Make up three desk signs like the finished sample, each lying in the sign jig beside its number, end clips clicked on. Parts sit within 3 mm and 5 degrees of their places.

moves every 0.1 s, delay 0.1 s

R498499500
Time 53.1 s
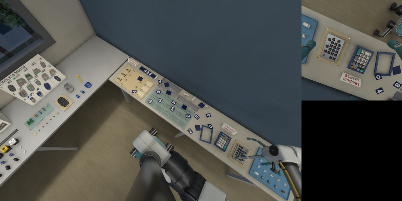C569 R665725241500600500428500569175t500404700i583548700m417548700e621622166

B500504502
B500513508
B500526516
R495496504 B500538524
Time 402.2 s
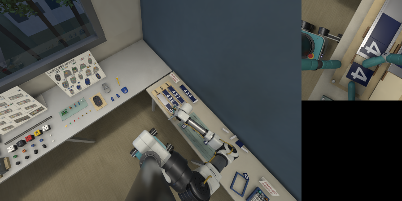C569 R553789322483598507581510558046t500471667i526515668m474514667e616706243

R489500512
hold
R497499502
hold
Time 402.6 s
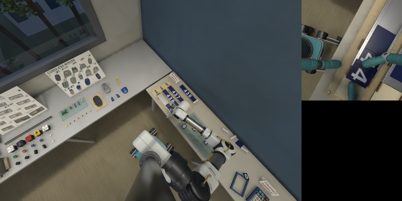C569 R549790326483598507581510558046t500471667i526515668m474514667e614707246

hold
R495499507
R491499514501499499500
R487499520
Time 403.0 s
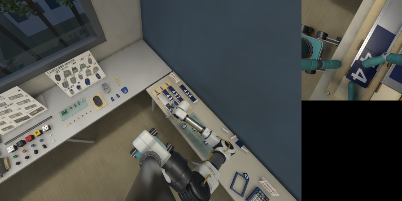C569 R548790327483598508581510558046t500471667i526515668m474514667e613707247

R486499521
R489499515500500500500
R493499508
hold
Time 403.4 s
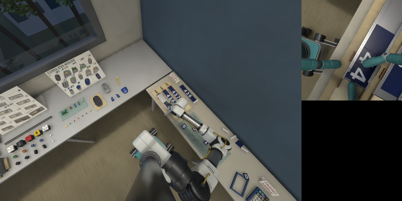C569 R545790333483598508580509559046t500471667i526515668m474514667e610708252

hold
hold
R499496499
R500494499
R500489499
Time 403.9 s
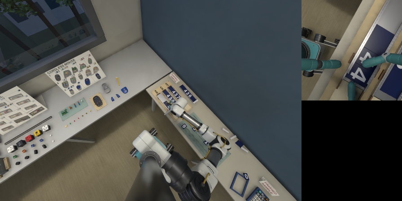C569 R545789333483598508580509559046t500471667i526515668m474514667e609708253

R502487497
R511485488499501500500e514490490
R523484477498503500500e523487477
R538484463497506500500e531485461
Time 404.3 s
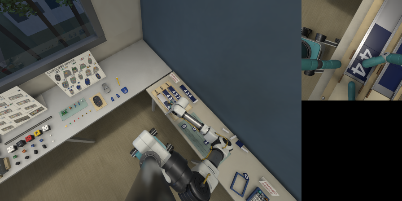C569 R547785331483598508581509558046t500471667i526515668m474514667e611706252

R549485453496508501500e535484447
R556487447495510501500e535482439
R559489444494511501500e532481435
R559491444494512500500e528479435
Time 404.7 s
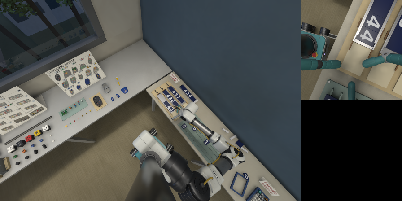C569 R562781317483598506585512550046t500471667i526515668m474514667e621702238

R559492443493513500500e524477435
R559493444493514500500e519476437
R559493444492515500500e515475437
R559494444492516500500e511474439
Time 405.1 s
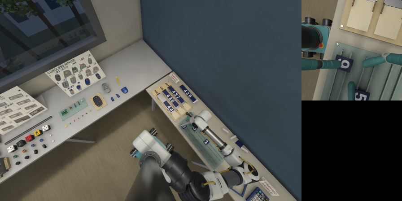C569 R582779299483598502592515536046t500471667i526515668m474514667e629695217

R559495444492516500500e508472441
R560496444491516500500
R560497444491517500500
R560497444491517499500
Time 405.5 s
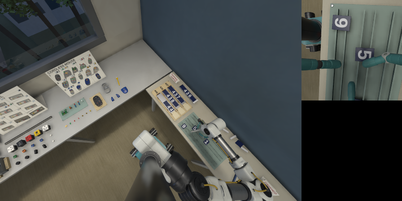C569 R601778281482598496597518518046t500471667i526515668m474514667e632686198

R560498443491518498500
R560499443491517498500
R560499444491518498500
R559500444491517498500
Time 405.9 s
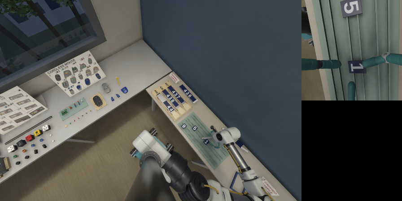C569 R621777262482598490598518497046t500471667i526515668m474514667e631679183

R559501443492517498500e494483473
R559501443492517497500e495484478
R560502443492517497500
R560503444492516497500
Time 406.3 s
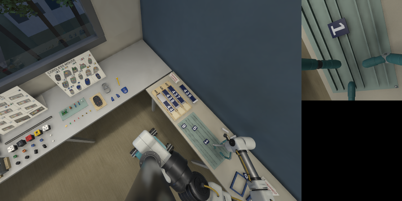C569 R640778244481597485596515476046t500471667i526515668m474514667e629673174

R560504444492515497500
R560505444492514496500
R559505443493514496500
R559506444493513496500
